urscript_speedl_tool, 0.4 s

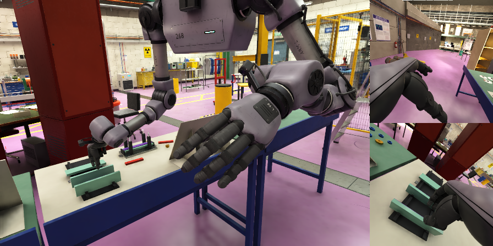R -412 432 880, -3 100 0, -62 -2 79, 24, tips 15 27 124, 22 66 125, 5 66 125, -11 40 66, -27 38 60. L 14 142 322, -74 66 7, 30 24 92, 96, tips 15 12 123, 26 -105 124, 5 -106 125, -16 -106 122, -40 -102 103. Base. Camera 569, -1 28 96, 100 4 0

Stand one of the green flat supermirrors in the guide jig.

speedl(in_tool([0.004, -0.002, 0.012, 0.05, -0.03, 0.02]), a=5) # right
rq_move(190) # right
set_thumb([0.000, 0.000, 0.000]) # right
set_index([0.000, 0.000, 0.000]) # right
set_middle([0.000, 0.000, 0.000]) # right
set_ring([0.000, 0.000, 0.000]) # right
set_little([0.000, 0.000, 0.000]) # right
speedl(in_tool([0.000, 0.000, 0.000, 0.00, 0.00, 0.00]), a=5) # left
rq_move(0) # left
set_thumb([0.000, 0.000, 0.000]) # left
set_index([0.000, 0.000, 0.000]) # left
set_middle([0.000, 0.000, 0.000]) # left
set_ring([0.000, 0.000, 0.000]) # left
set_little([0.000, 0.000, 0.000]) # left
set_base([0.000, 0.000, 0.000])
